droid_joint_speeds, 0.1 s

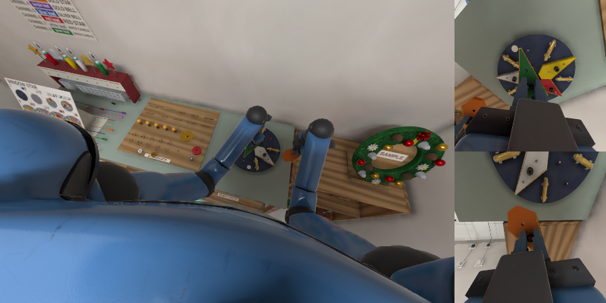R joints -1 12 108 0 -113 -102, 515 -212 171, 13 0 -99, 97 22 12, 16. L joints -27 19 99 -1 -113 163, 499 8 170, 7 -3 -100, 69 73 3, 16. Torso joints 745. Base. Camera 91 17 851, 44 12 -89, 27 -96 0

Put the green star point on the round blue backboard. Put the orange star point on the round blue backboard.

[-0.19, 0.39, -0.59, -0.08, -0.03, 0.16, 1.00, 0.02, -0.08, 0.50, 0.03, 0.01, 0.00, 1.00, 0.000, 0.000, 0.000, 0.00]
